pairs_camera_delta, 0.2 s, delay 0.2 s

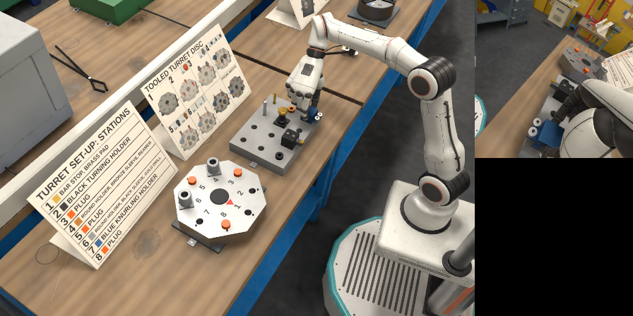R 259 -168 1592, 11 68 73, -55 65 -52, 22, tips 21 36 176, 21 96 178, 9 62 95, -14 57 86, -30 57 77. Base. Camera 1223, -1 -62 -78

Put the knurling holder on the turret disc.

position x=+0 y=-12 z=-14 rotation rx=+0.0 ry=+0.0 rz=+0.1 grip=-15 thumb thumb_x=+3 thumb_y=+34 thumb_z=-11 index index_x=+6 index_y=-35 index_z=-13 middle middle_x=+0 middle_y=+1 middle_z=-5 ring ring_x=+0 ring_y=+2 ring_z=-5 little little_x=+0 little_y=+2 little_z=-4 | base forward=+0 left=+0 turn_left=+0.0
